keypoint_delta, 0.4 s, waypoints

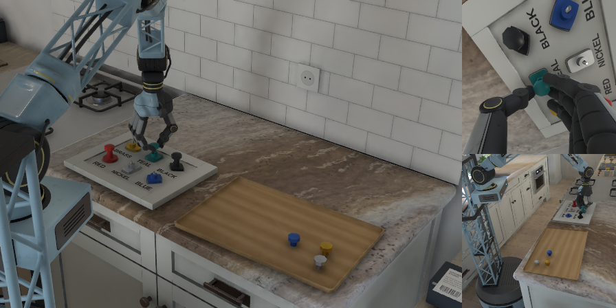R -214 932 1808, -1 100 -1, -94 -1 -35, 21, tips 0 -18 173, 30 15 174, 0 26 178, -30 29 178. Camera 1913, 1 47 88, 100 -2 0

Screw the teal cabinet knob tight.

R506500495487500474518501527t500528485i500485493m500481495r500500500
